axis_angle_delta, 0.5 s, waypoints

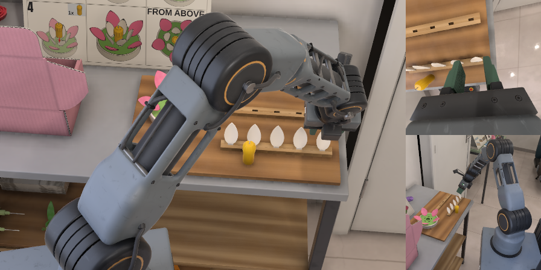R 350 -436 100, 39 -9 -92, -24 -97 0, 36. Camera -421 -69 1069, 63 -10 -77, -17 -99 0

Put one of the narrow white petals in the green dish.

position: 0.2 -0.4 -5.2; rotation: -0.29 0.10 -0.95 0.7
